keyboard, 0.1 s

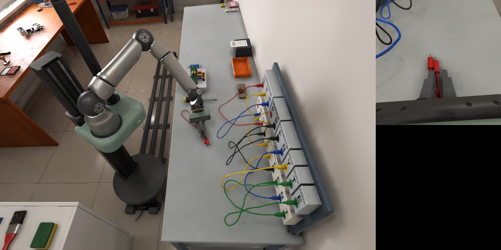R -10 888 623, 13 57 -81, -99 -1 -17, 12. Base. Camera 1710, -8 79 61, 99 10 0

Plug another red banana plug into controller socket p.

> f1 z28
